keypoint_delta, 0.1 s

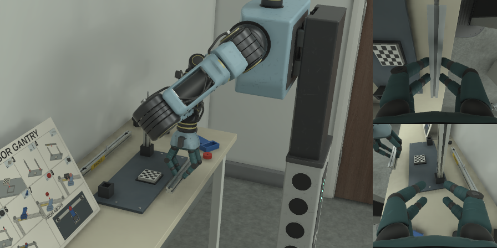R -22 795 1909, -41 57 -71, -86 0 50, 32, tips 19 -24 131, 19 24 131, -19 24 131, -19 -24 131. L 25 863 1608, -5 99 -14, 94 0 -34, 13, tips 19 15 129, 19 -14 129, -19 -14 129, -19 15 129. Base. Camera 924, 2 40 92, 100 -4 0

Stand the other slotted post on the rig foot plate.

R500500500504500497496500502t500501500i500500500m500500500r500500500 L450457462517501538540504522t500472484i500540471m500541470r500459470 B500500500
